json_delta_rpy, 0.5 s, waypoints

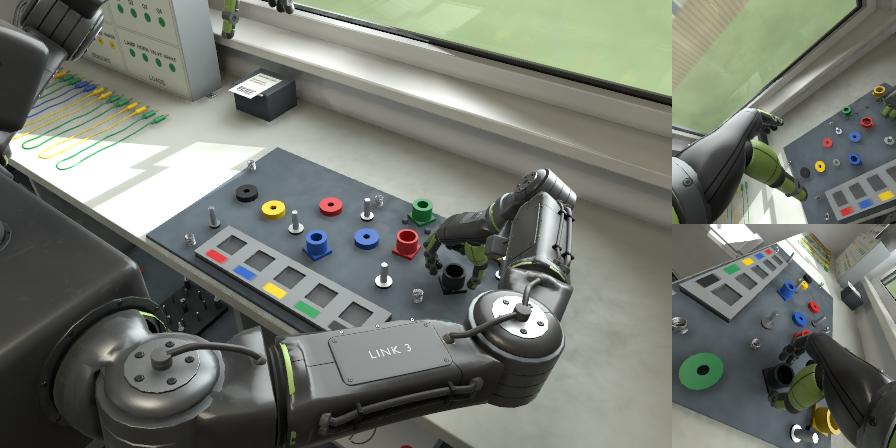R 565 -232 39, -1 0 -100, 0 100 0, 51, tips 15 14 124, 23 80 125, 6 80 125, -10 40 66, -21 39 60. L 490 84 425, 0 0 -100, -100 0 0, 96, tips 15 12 123, 21 -106 124, 4 -106 125, -13 -107 122, -28 -104 102. Base. Camera -62 -485 709, 59 48 -65, 61 -79 -2

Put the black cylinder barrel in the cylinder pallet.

{"right": {"position": {"x": 0.6, "y": 0.2, "z": -0.3}, "grip": 0.42, "thumb": {"thumb_x": 0.0, "thumb_y": 5.0, "thumb_z": 0.0}, "index": {"index_x": 0.0, "index_y": -5.0, "index_z": 0.0}, "middle": {"middle_x": 0.0, "middle_y": -5.0, "middle_z": 0.0}, "ring": {"ring_x": -0.1, "ring_y": -0.1, "ring_z": 0.5}, "little": {"little_x": 0.3, "little_y": 0.0, "little_z": 0.1}}, "left": {"position": {"x": 0.3, "y": 0.1, "z": -0.1}, "rotation": {"roll": 0.1, "pitch": 0.0, "yaw": 0.0}}, "base": {"forward": 0.1, "left": -0.1, "turn_left": 0.0}}
